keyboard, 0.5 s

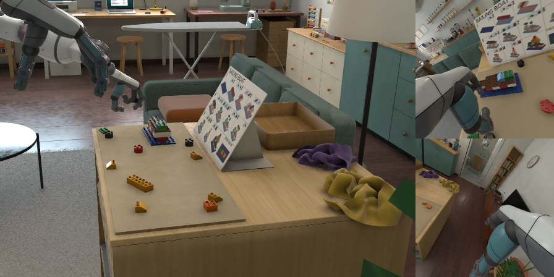R -260 250 953, -1 100 0, 100 1 -1, 119, tips 21 -14 152, 30 130 154, 6 130 155. L -288 617 1963, 0 100 0, -76 0 -65, 23, tips 24 -28 133, 25 -88 135, 9 -54 92. Base. Camera 736, 1 35 94, 100 -2 0

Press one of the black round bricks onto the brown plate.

L> a70 f45 w3 i1 q13 l1
